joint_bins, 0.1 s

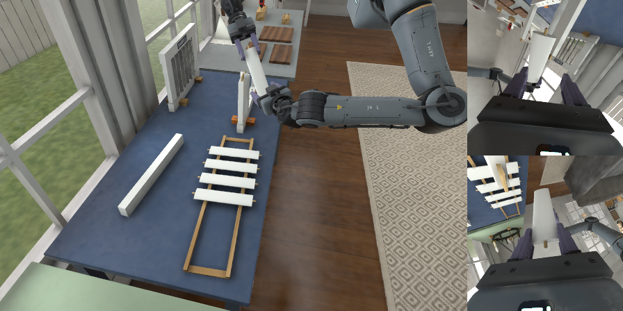R joints 89 14 -102 84 -34 42 74, 416 151 362, -47 70 -54, -88 -37 29, 47. L joints -37 44 24 116 -53 31 44, 347 281 289, 47 -86 -19, 81 51 -30, 66. Torso joints 528. Base. Camera 286 1113 767, 14 -71 -68, -98 -20 0

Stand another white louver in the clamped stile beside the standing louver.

128 133 129 140 125 111 137 100 124 127 133 126 129 121 131 178 128 128 128 128
